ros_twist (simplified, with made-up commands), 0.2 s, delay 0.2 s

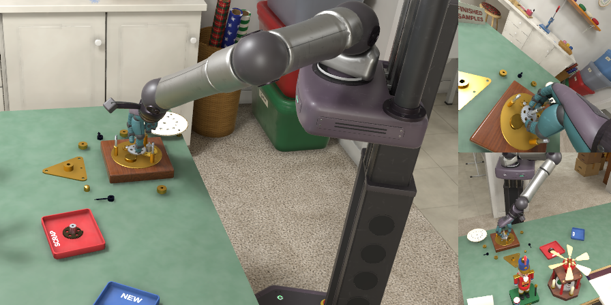R 526 -5 65, 4 -5 -100, 38 -92 6, 27, tips 15 24 125, 24 66 126, 6 66 125, -10 40 62, -22 40 57. Base. Camera 260 1416 977, 2 -84 -54, -99 -9 11

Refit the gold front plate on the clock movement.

twist: {linear: {x: 0.139, y: 0.065, z: 0.091}, angular: {x: 0.05, y: 0.07, z: 0.99}}
gripper: {position: 0.023}
thumb: {thumb_x: 0.000, thumb_y: 0.000, thumb_z: 0.000}
index: {index_x: 0.000, index_y: 0.000, index_z: 0.000}
middle: {middle_x: 0.000, middle_y: 0.000, middle_z: 0.000}
ring: {ring_x: 0.000, ring_y: -0.001, ring_z: 0.007}
little: {little_x: 0.000, little_y: 0.000, little_z: 0.000}
cmd_vel: {linear: {x: 0.000, y: 0.000}, angular: {z: 0.00}}
